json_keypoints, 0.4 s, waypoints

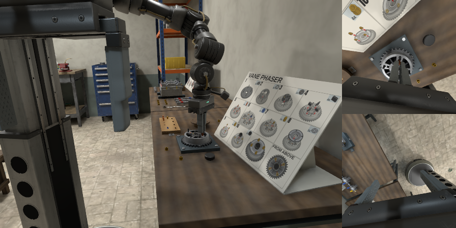R 349 -451 296, 0 0 -100, -100 -9 0, 110. L 454 148 70, 1 0 -100, -46 -89 -1, 4. Base. Camera 493 -627 352, -19 94 -27, 98 19 -3
{"right": {"points": [349.6, -451.4, 416.0, 413.9, -445.5, 295.8, 284.4, -456.9, 296.3]}, "left": {"points": [453.3, 147.7, 190.5, 448.5, 137.2, 70.4, 459.7, 158.7, 70.6]}, "base": [0.0, 0.0, 0.000]}

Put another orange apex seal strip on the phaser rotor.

{"right": {"points": [349.8, -451.2, 416.0, 414.1, -445.3, 295.8, 284.6, -456.7, 296.2]}, "left": {"points": [452.6, 147.8, 179.9, 448.7, 139.2, 59.9, 457.9, 157.0, 60.0]}, "base": [0.1, 0.0, -0.001]}
